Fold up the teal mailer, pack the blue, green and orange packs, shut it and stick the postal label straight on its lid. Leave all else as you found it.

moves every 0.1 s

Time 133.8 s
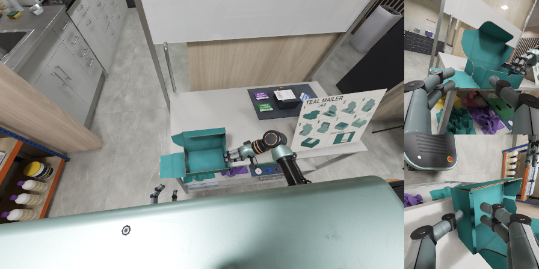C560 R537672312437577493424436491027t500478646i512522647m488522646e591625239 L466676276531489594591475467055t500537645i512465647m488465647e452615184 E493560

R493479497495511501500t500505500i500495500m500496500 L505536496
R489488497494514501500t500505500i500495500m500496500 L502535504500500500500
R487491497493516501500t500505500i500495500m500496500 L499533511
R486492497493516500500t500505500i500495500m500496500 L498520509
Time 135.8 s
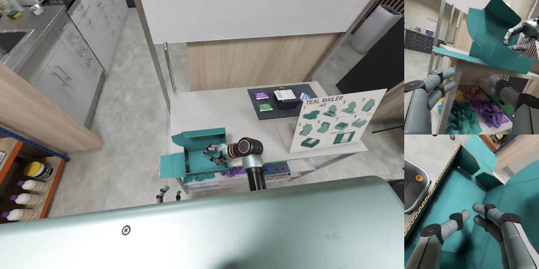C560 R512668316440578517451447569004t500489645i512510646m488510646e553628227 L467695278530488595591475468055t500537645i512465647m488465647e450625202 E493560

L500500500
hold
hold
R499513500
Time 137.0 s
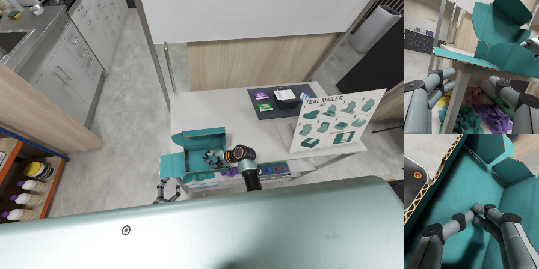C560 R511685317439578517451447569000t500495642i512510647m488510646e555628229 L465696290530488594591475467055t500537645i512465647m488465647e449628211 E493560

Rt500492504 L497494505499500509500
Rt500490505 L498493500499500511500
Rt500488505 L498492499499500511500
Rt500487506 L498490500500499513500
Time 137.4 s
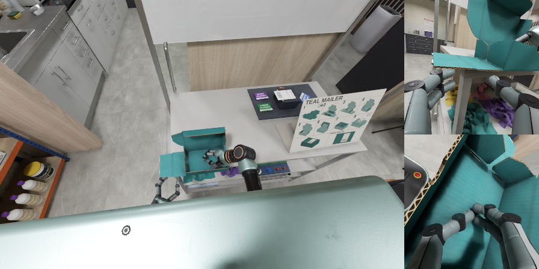C560 R511685317439578517451446569000t500495642i512510647m488510646e555628229 L464693291532495595594490468055t500537645i512465647m488465647e450625203 E493560

Rt500485506 L498488502501499515500
Rt500484506 L500489502502499514500
Rt500483506 L500491502503499512500i500501500m500501500
Rt500483507 L500492503503499511500t500499500i500500499m500500499
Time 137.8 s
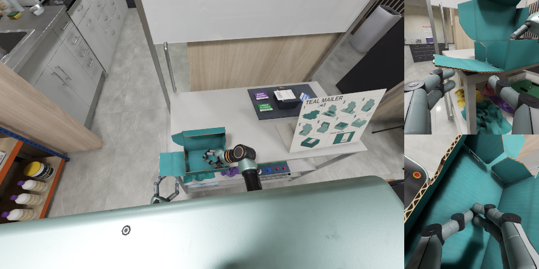C560 R511685317439577517451446568000t500494643i512510647m488510646e555628229 L464689292531498595595509469054t500537645i512465647m488465647e450622196 E493560

Rt500482507 L500492503503499511500i500501500m500501500
Rt500481507 L501492504505499512500
Rt500481507 L501491505507499513500t500499500
Rt500480507 L501491506507500514500i500499500
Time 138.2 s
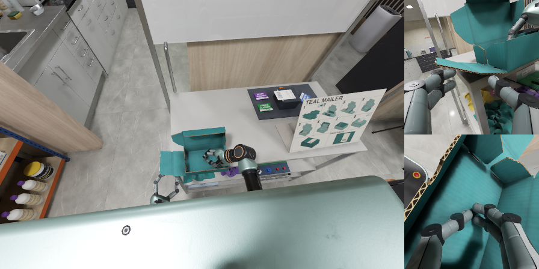C560 R511685317439577518451446568000t500493644i512510647m488510646e555628229 L464685293530496595591530472052t500536645i512467646m488466647e451621194 E493560

Rt500479507 L502492506507500514500i500500501
L502493506508501512500t500499500i500499500
Rt500478506 L502494506508502511500
L501494507508502512500
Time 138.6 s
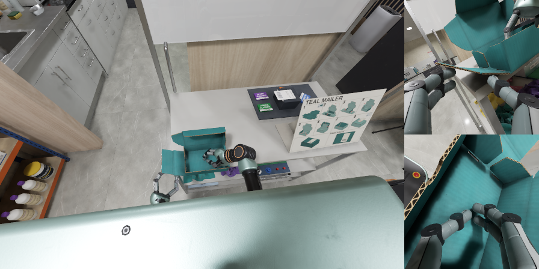C560 R511685317439577518451446568001t500492644i512510646m488510646e555628229 L465682295533491594583549475052t500535645i512467646m488466647e451622196 E493560

Rt500477506 L501495506508502512500i500500501
L502495506508502511500t500496500i500503500m500503500
L502494506508502511500t500493499i500506499m500506499
L502494507508504512500t500499500i500501500m500501500
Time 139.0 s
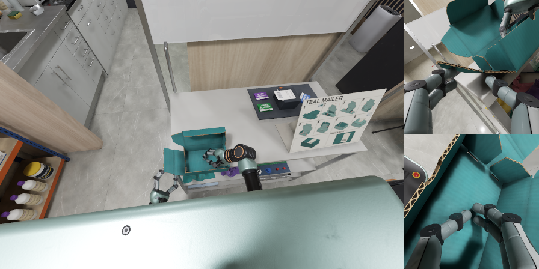C560 R511684317439577518451446568002t500491644i512510647m488510646e555628229 L465680297537487592574564479046t500532645i512468646m488468646e450623198 E493560

L502495507508506512500
L502495507509507512500
L503495507509508512500i500498500
L503495508508508512500
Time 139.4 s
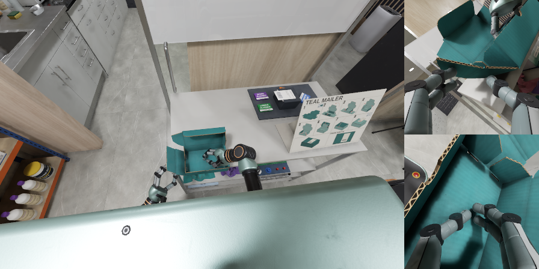C560 R511684317439577518451446568002t500491644i512510647m488510646e555628229 L467678300550483585557580482048t500533645i512468646m488468647e446625202 E493560

L502495508508507512500
L502495508508508512500
Rt500477506 L503495508507509511500t500499500m500501500
L504495509507509510500i500501501
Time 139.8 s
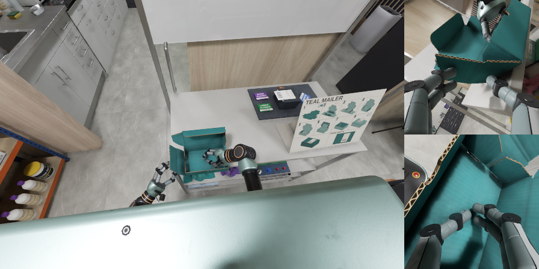C560 R511684318439577518451446568002t500491644i512510647m488510646e555628229 L468676303563483576541590486048t500533645i512467646m488468647e441626206 E493560

L504495509506509510500
L504495508506510511500
L504495508506510511500
L505495510506511511500
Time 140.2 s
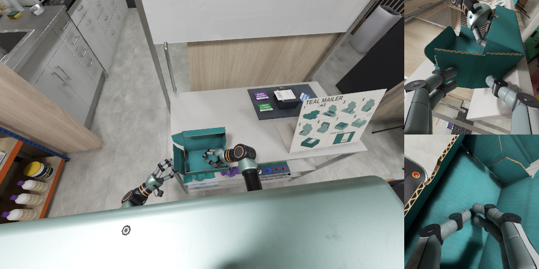C560 R511684318439577518451446568002t500490644i512510647m488510646e555628229 L470674306576487564525596490047t500532645i512468647m488469647e438628211 E493560

L507494512506513511500
Rt500478507 L507494513506514511500
L507495513506515511500i500501500
L507496512505514509500
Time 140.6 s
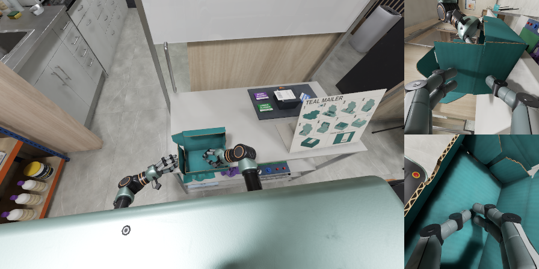C560 R511684317439577518451446568002t500490645i512510647m488510646e555628229 L473672310589495546507600496046t500532645i512469647m488469647e434629219 E493560

L508497510503512506500
L508497510502511505500
Rt500478506 L507497509502511505500i500500499
L504498506502507504500
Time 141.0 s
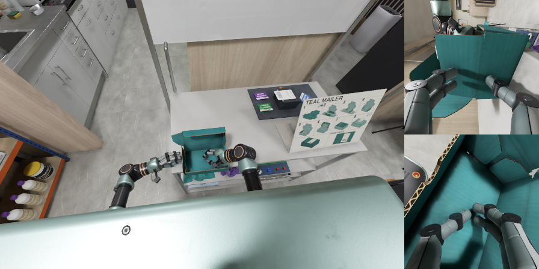C560 R511684317439577518451446568002t500491645i512510647m488510646e555628229 L475671313595500533501600499046t500532645i512469647m488469647e434630228 E493560

L502500503
hold
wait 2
Li500500501
L502500501
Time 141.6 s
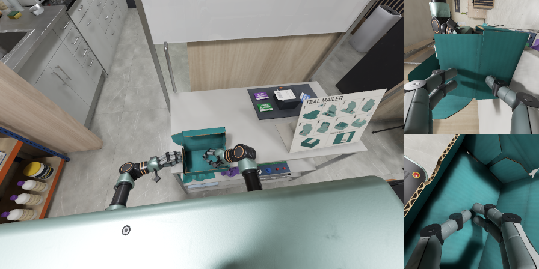C560 R511684317439577518451446568002t500491645i512510647m488510646e555628229 L476671313595501531499600500046t500532645i512469646m488469647e434630229 E493560

Rt500479506
hold
hold
L503497504499504505500
L505494506497507511500t500499500i500501500
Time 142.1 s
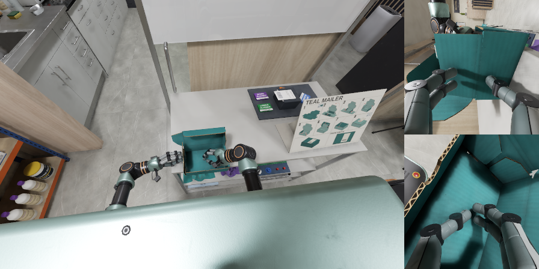C560 R511684317439577518451446568002t500491645i512510646m488510646e555628229 L476671314596504529496600499046t500532645i512469647m488469647e434630230 E493560

L506493507497508513500t500496499i500504499m500503499
L506494507497508513500t500499500i500501500m500501500
L506493507497508513500t500497500i500503500m500503500
L506494507497507514500t500503501i500497501m500498501
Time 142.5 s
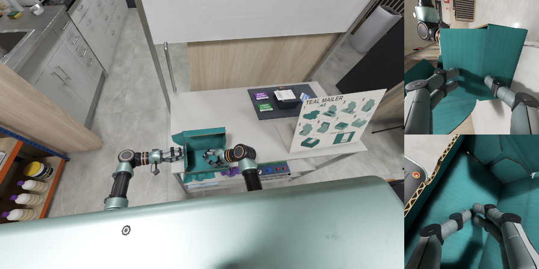C560 R511684317439577518451446568002t500491645i512510647m488510646e555628229 L478668316596523517477597496042t500530645i512472646m488470646e435630233 E493560

L506497505497504513500i500495500m500498500
L506501503498501512500t500505500i500493500m500496500
Rt500479505 L506503501499500511500i500492500m500496500
L506504501499500511500t500503499i500493500m500496500
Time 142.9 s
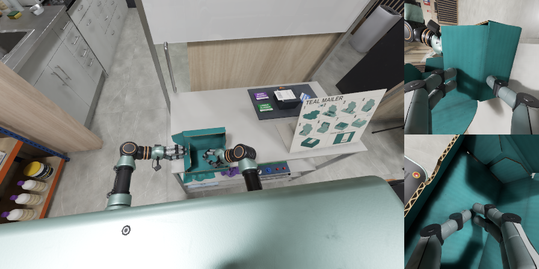C560 R511684317439577518451446568002t500491644i512510647m488510646e555628229 L480669318591541512460591495049t500534646i512467646m488467646e438630233 E493560

L506504501498500511500t500503500i500492500m500495500
L506505501498500511500t500504500i500496500m500494500
L506507501498500511500i500499500m500495500
Rt500479507 L507509500498500511500t500504500i500500501m500494500
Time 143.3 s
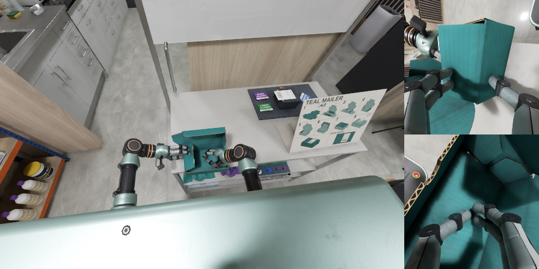C560 R511684317439577518451446568002t500491643i512510647m488510646e555628229 L482671318583555511446584492059t500538645i512461646m488462646e444631233 E493560

L507510500498500510500
L506511501499500511500t500499500i500504500m500502500
R501508497 L505513501499500512500t500494499m500505500
L504514501498500513500t500491499i500507499m500507500
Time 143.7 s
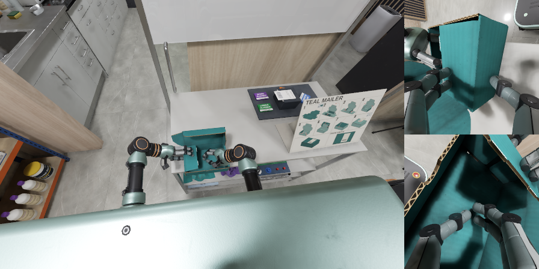C560 R511684317439577518451446568002t500491644i512510647m488510646e555628229 L484676318573567510433574491061t500538645i512460647m488460646e451630234 E493560

L502511500498500510500t500495500i500505500m500505500
L501506500499500506500i500506500m500506500
L501505500499500504500
L501504500499501504500t500497500i500507499m500507499
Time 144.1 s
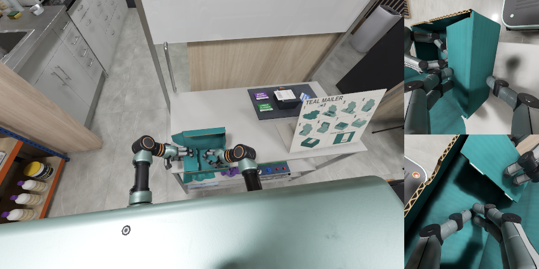C560 R511684317439577518451446568002t500491644i512510647m488510646e555628229 L484679318566575509426566489053t500533645i512463647m488463646e456630235 E493560

L500504500500501504500t500496500
L500504500500500504500t500496500
L500504500t500496500i500505500m500505500
L499504500499500502500i500505500m500506500
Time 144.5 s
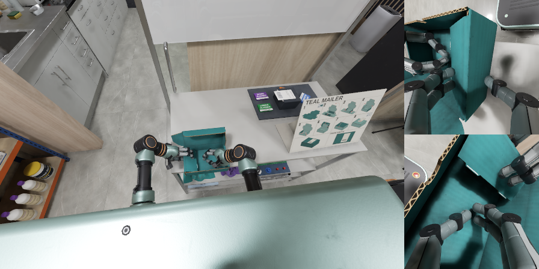C560 R511684317439577518451446568002t500491644i512510647m488510646e555628229 L483680318561579508422562489047t500530645i512466646m488466646e458629235 E493560

Rt500478507 L498505500
R500508498 L498505500500500501500
R498508503 L496504505i500504499
R496508508 L494502511t500497500i500507499m500507499
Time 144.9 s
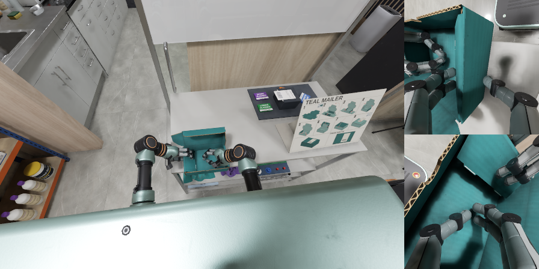C560 R510684318439577517451446568002t500491644i512510646m488510646e555628230 L482682319560580508421560489042t500528645i512468646m488468646e457630236 E493560

R492508517 L491501519t500495499
R489509524 L488501525t500494499i500507499m500507499
R488509527 L487502527t500493498i500507499m500508499
R489509525 L488501526t500492498i500508499m500508499
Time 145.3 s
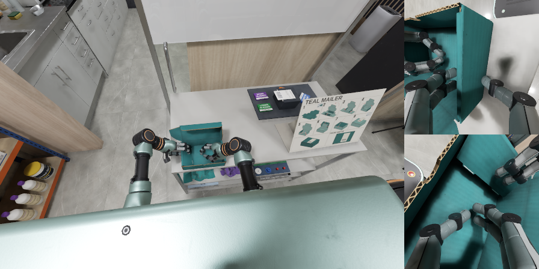C560 R507684326439577517451446569003t500490645i512510647m488510646e552629239 L478682327560580508421560489036t500524644i512471646m488471646e452629245 E493560

R491509520t500480506 L490500521t500492498i500509498m500509498
R493509514t500481506 L493500515t500492498i500509498m500509498
R497509508 L496500508500500503500t500491498i500509498m500509498
L497501504499500506500t500490497i500508498m500509498
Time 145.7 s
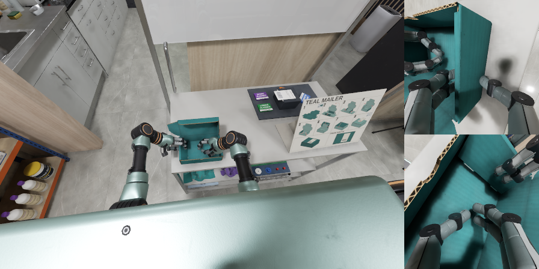C560 R504684332439577517451446569003t500490645i512510647m488510646e550630245 L475682333558581508420559489027t500521644i512477646m488476646e449628251 E493560

L498501501499500508500t500489497i500508498m500509498
R500509500t500482506 L498501500499500508500t500489497i500509498m500509498
L498502500499500508500t500490497i500509498m500510498
L497502500499500507500t500490497i500511498m500512498
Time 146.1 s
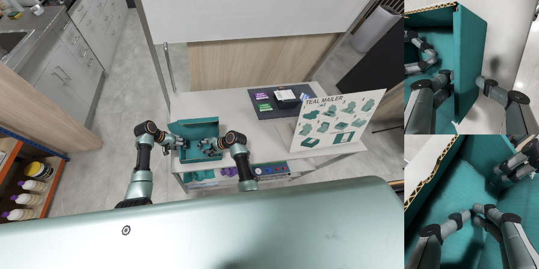C560 R504684333439577517451446569003t500490645i512510647m488510646e550630245 L474683334550586507414551489019t500515643i512479645m488478645e453628251 E493560

L497500500499500504500i500512497m500513497
Rt500483506 L497499500t500490496i500514496m500515496
L496497500t500489496i500515496m500515495
L496495500t500488495i500515495m500515495
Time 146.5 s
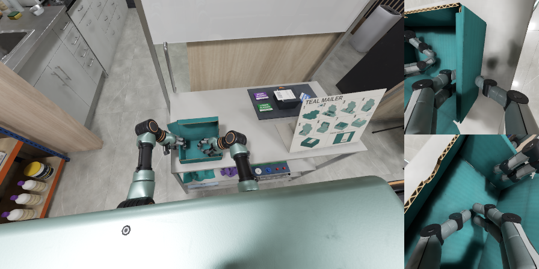C560 R503684333439577517451446569002t500491645i512510647m488510646e550630245 L474682333546589506412546488017t500514643i512480646m488480646e454627251 E493560

L496493500500500499500t500486494i500516494m500517494
L497492500t500484493i500517494m500517494
Rt500481506 L498492500t500483493i500517494m500517494
L499496499t500483492i500517494m500517494
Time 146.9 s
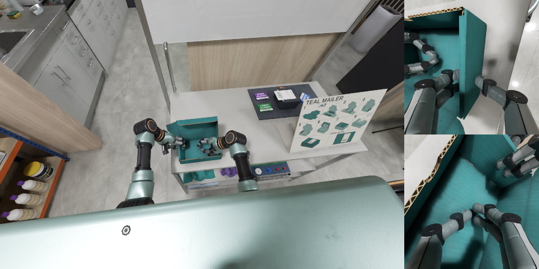C560 R504684333439577517451446568001t500492645i512510647m488510646e550629245 L473680333546588506412547488014t500513644i512482646m488482646e454627251 E493560

L500500500t500482491i500518493m500518493
L500503500t500481491i500518493
L501504500
Rt500480505 L501506500
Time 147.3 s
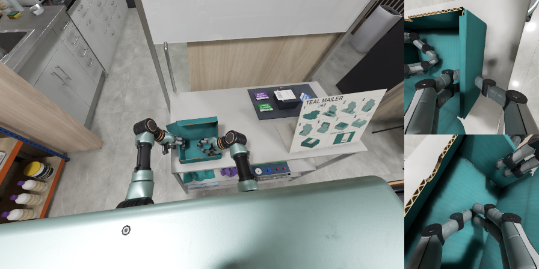C560 R504684333439577518451446568001t500492645i512510647m488510646e550630245 L473680333547588506412547488013t500513643i512483646m488483646e454628251 E493560

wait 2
Rt500479506
hold
R502506496
R506497497
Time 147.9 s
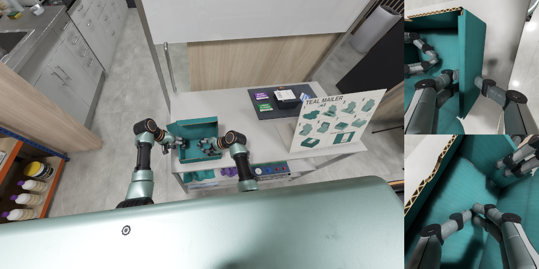C560 R504684333439577518451445568002t500491644i512510647m488510646e550630245 L473680333547588506413547488013t500512643i512482646m488482646e454628251 E493560

R510488498
R509486502 L502505503t500483492i500520492m500520492
R505488506t500492502 L503503507
R502489512t500507498 L503503513
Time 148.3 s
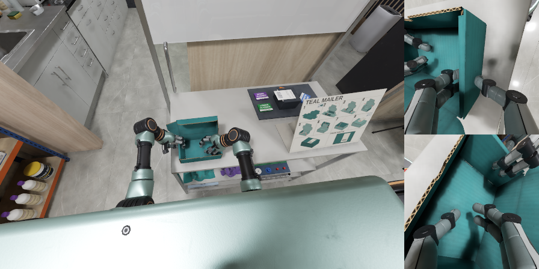C560 R507679334440578517451447569021t500472650i512510647m488510646e552630246 L473680335547588506412547488013t500512643i512482646m488482646e454627252 E493560

R501489516t500515496 L503503516
R501488517500501500500t500515496 L503503517
R502489516 L503503516
R502490515 L502503516
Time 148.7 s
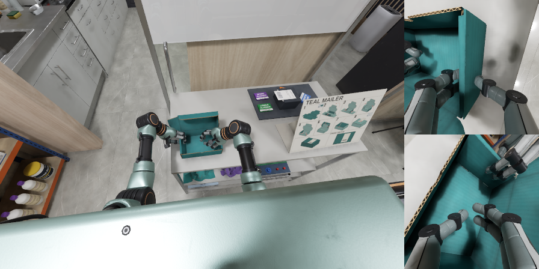C560 R507675341440578517451447569006t500487646i512510647m488510646e553630252 L474680341547588506413547488013t500512643i512482646m488482646e454625259 E493560

R502489515 L502503515
R502489512 L502503512
R502488508t500496500i500505500m500504500 L502503509500501500500
R504479501501499501500t500488500i500513500m500513500 L501503505
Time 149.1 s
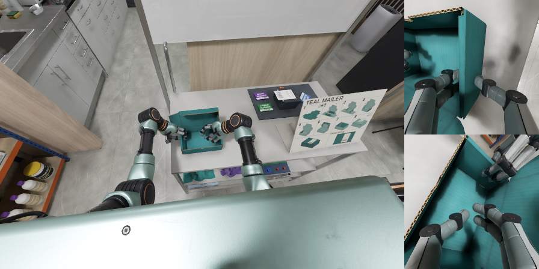C560 R508671345440578517451447569005t500488646i512510647m488510646e553629257 L475680347547588506412547488013t500512643i512482646m488482646e453623265 E493560

R505472495503498502500t500481500i500520500m500519500
R502478491506494505500i500516500
R498489492508490508500m500510500
R496496494509488509500
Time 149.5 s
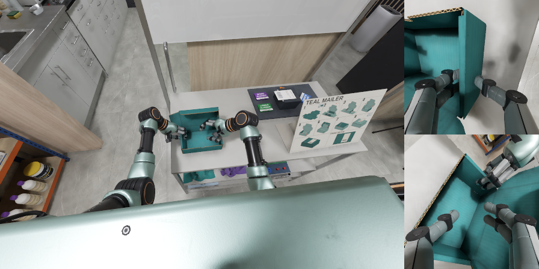C560 R509661344433572518450438560042t500470646i512528647m488528646e557630255 L475680348546588506412547489013t500513643i512482646m488482646e453622265 E493560

R494497494510488509500
R493496493510488509500
R493496492510488510500
R493497492510488510500
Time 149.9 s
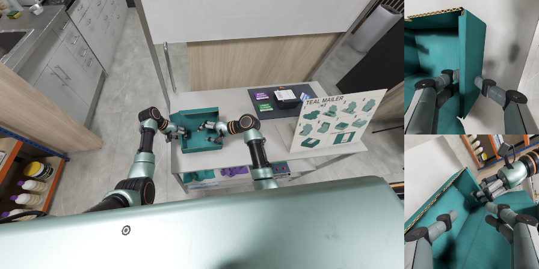C560 R506660341421560514450424541044t500469646i512530647m488530646e562630254 L475680348546588506412547489013t500513643i512482646m488482646e453622265 E493560

R493497493510488509500
R492497494510488509500
R491497494510489509500
R487496492510488509500 Lt500483493i500520491
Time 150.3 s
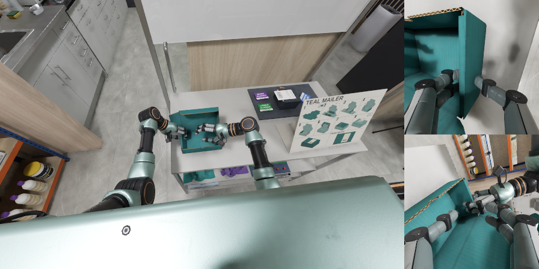C560 R502658338412546507456413520044t500469646i512530647m488530646e564630254 L475680348546588506412547489013t500513643i512482646m488482646e453622265 E493560

R482496491510488509500
R477496491510488510500
R474497492510488509500
R473497492510488509500
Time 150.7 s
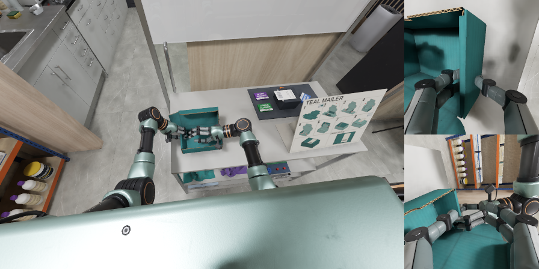C560 R493657334406533497467406499044t500469646i512530647m488530646e558630257 L475680348546588506412547489013t500513644i512482646m488482646e453622265 E493560

R473497492510489509500
R474499493509489508500
R475500495509490507500
R479506497505493505500
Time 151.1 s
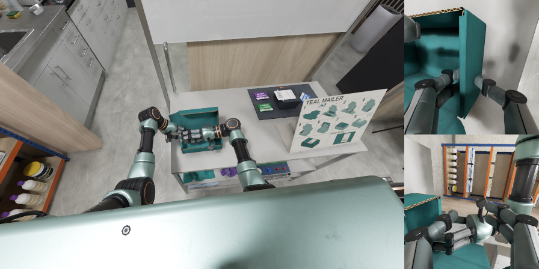C560 R481656331404522485481404481044t500469646i512530647m488530646e551628262 L475680348546588506412547489013t500513644i512482646m488482646e453622265 E493560

R484511499
R491508500 L501503498
hold
hold
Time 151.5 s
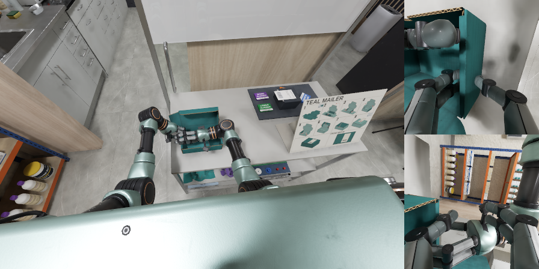C560 R477659330404521483483404480044t500469646i512530647m488530646e548627265 L475680348546588506412547489013t500513644i512482646m488482646e453622265 E493560

hold
R499505501
R497511503501499500500
R499512502
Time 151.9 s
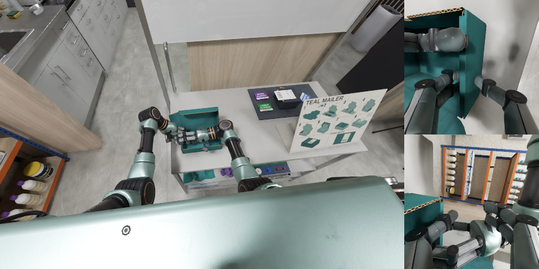C560 R476662331404521482483404479044t500469646i512530647m488530646e548626267 L475680348546588506412547489013t500513644i512482646m488482646e453622265 E493560

R503511501
R505509500
R505509500
R504507499t500495501
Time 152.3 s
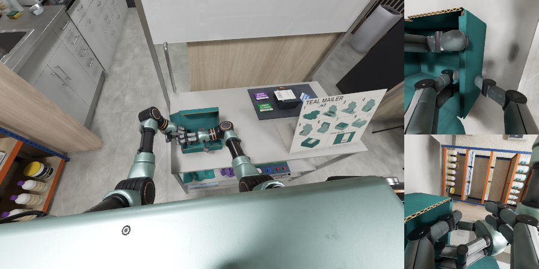C560 R477665332404520482484404479037t500476644i512530647m488530646e549626269 L475680348546588506412547489013t500513644i512482646m488482646e453622265 E493560

R502505499499500499500t500491501
Rt500489501
Rt500487502
R501504498t500485502
R502507499t500483503
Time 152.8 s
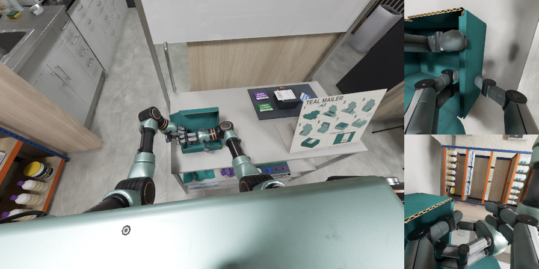C560 R477665332404520482484404479036t500477644i512530647m488530646e549626270 L475680348546588506412547489013t500513644i512482646m488482646e453622265 E493560

R502509499t500482503 Lt500488495i500516494m500515494
R502510499t500480503 Lt500496498i500506498m500505498
Rt500477503 L500503498499500499500t500501500i500499500m500499500
Rt500474503
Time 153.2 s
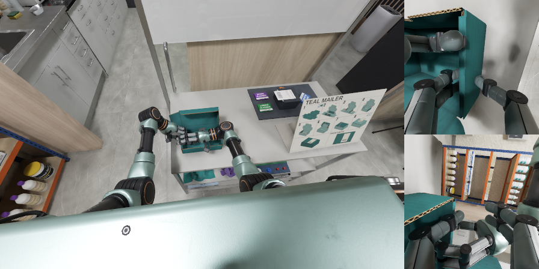C560 R477666333404520482484404479034t500479643i512530647m488530646e549625271 L475680348546588506412547489016t500514643i512480646m488480646e453622266 E493560

Rt500471503
Rt500469503
Rt500467503
R502508498t500465503
Rt500464502 Li500502499m500502499
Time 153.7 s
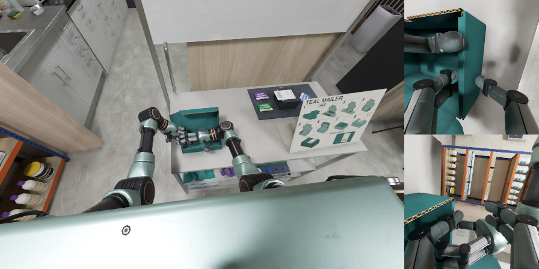C560 R477666333404520482484404479035t500478643i512530647m488530646e549626271 L475681348547588506412547489017t500514644i512480647m488480646e452622266 E493560

Rt500463502 Li500503499m500503499
R501508499t500461501
R501496499t500461501
R502485500499502498500t500458499i500503500m500502500 Li500503499
